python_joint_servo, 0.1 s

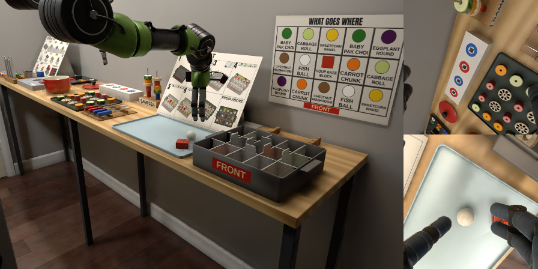R joints 12 -5 92 25 -54 139, 487 -268 101, 0 -1 -100, -93 -36 1, 43, tips 0 -31 145, 12 30 147, -12 30 147. L joints 5 30 70 -4 -108 -1, 705 293 252, 53 10 -84, -84 -5 -54, 126, tips 0 75 145, 12 -74 147, -12 -74 147. Torso joints 816. Base. Camera -323 -709 369, 83 44 -35, 48 -88 1
right.servo_j([0.204, -0.082, 1.599, 0.429, -0.950, 2.421])
right.gripper.move(0.043)
right.move_thumb(0.000, -0.031, 0.145)
right.move_index(0.012, 0.030, 0.147)
right.move_middle(-0.012, 0.030, 0.147)
left.servo_j([0.095, 0.530, 1.226, -0.062, -1.881, -0.014])
left.gripper.move(0.126)
left.move_thumb(0.000, 0.075, 0.145)
left.move_index(0.012, -0.074, 0.147)
left.move_middle(-0.012, -0.074, 0.147)
torso.move(0.816)
base.move(0.000, 0.000, 0.000)

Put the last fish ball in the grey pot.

right.servo_j([0.092, -0.085, 1.506, 0.321, -0.775, 2.635])
right.move_index(0.012, 0.030, 0.146)
right.move_middle(-0.012, 0.030, 0.146)
left.servo_j([0.095, 0.530, 1.225, -0.062, -1.881, -0.014])
